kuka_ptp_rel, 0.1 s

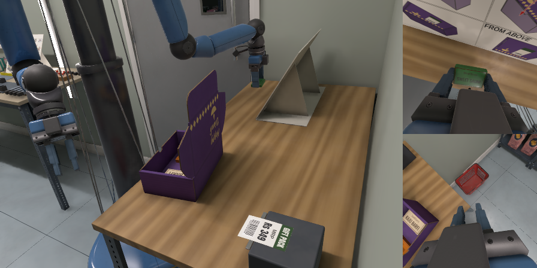R joints -12 -16 120 -6 -68 11, 457 -161 154, 58 2 -81, 3 -100 0, 28. L joints 93 6 93 -1 -95 -50, 53 619 86, -2 5 -100, 68 -73 -5, 69. Torso joints 812. Base. Camera 1115 -64 513, -83 31 -47, 39 91 -10

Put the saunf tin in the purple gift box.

L: PTP_REL {A1 -3.61, A2 -2.14, A3 4.20, A4 -0.59, A5 -1.39, A6 1.76}
L: GRIP(66.9)
